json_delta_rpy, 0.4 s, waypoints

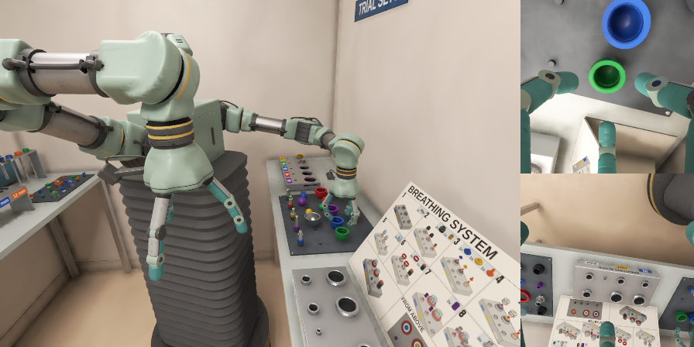R 330 -463 336, 0 0 -100, 0 100 0, 142, tips 0 -82 147, 71 41 147, -71 41 147. L 556 42 89, 0 0 -100, 40 92 0, 58, tips 0 37 147, 33 -19 147, -31 -18 146. Base. Camera 558 -761 583, -31 87 -39, 95 31 -5

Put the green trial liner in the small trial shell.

{"left": {"position": {"x": 0.6, "y": -1.0, "z": -50.8}, "thumb": {"thumb_x": 0.0, "thumb_y": 0.6, "thumb_z": -0.1}, "index": {"index_x": -0.2, "index_y": 0.0, "index_z": 0.0}, "middle": {"middle_x": 0.2, "middle_y": -0.1, "middle_z": -0.1}}, "base": {"forward": 0.0, "left": -0.1, "turn_left": 0.0}}
